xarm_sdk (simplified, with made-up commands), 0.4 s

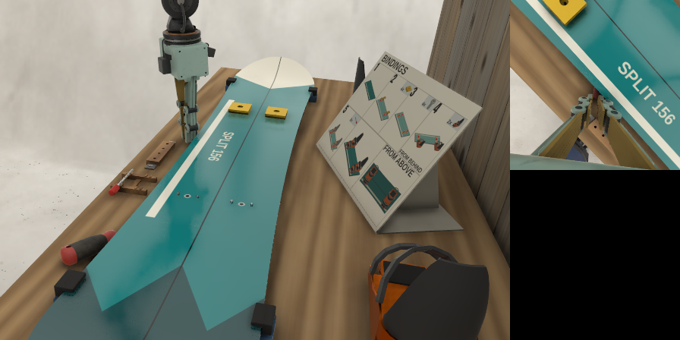R 350 -771 -3, 4 -6 -100, -78 -62 0, 12. Base. Camera -760 -1088 483, 88 11 -46, 15 -99 7
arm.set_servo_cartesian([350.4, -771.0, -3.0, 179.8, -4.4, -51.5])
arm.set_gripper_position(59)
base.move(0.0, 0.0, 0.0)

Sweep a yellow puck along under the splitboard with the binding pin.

arm.set_servo_cartesian([350.0, -760.8, -1.3, 179.9, -3.2, -48.9])
arm.set_gripper_position(0)
